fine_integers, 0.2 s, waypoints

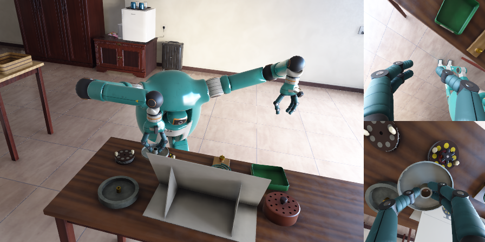R 460 -191 961, -1 2 -100, 0 100 2, 16, tips 0 -16 144, 12 15 145, -12 19 146. L 443 451 1080, 0 0 -100, 0 -100 0, 45, tips 0 32 145, 12 -30 147, -12 -30 147. Base. Camera 1423 -394 1633, -83 28 -47, 29 96 6
46042,-19115,96079,-16,-31313,-254,1574,0,-1620,14433,1152,1450,14528,-1152,1879,14630,44333,45129,108028,31402,21,15,4530,0,3200,14525,1151,-3041,14670,-1152,-3041,14670,0,0,0

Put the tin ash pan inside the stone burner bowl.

48201,-24049,96079,-24,-31319,-203,118,0,-265,13858,1152,695,14241,-1152,482,14132,44355,45131,108007,31411,21,2,4581,0,3231,14531,1151,-3076,14676,-1152,-3076,14676,3,-1,0
